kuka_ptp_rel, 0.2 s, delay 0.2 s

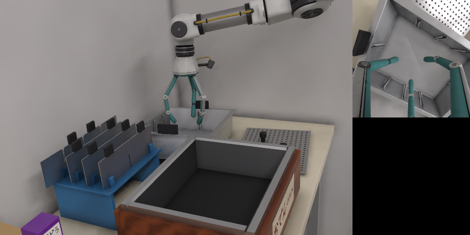R joints 24 57 -24 68 66 -81 -78, 483 -628 852, 2 9 -100, 31 94 9, 80, tips 0 -47 199, 40 23 199, -40 23 199. Torso joints 517. Base. Camera 456 583 1325, 5 -93 -36, -100 -2 -9

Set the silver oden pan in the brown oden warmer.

PTP_REL {A1 2.11, A2 -1.71, A3 -0.94, A4 -5.94, A5 -0.25, A6 1.72, A7 -3.77}
GRIP(80.7)
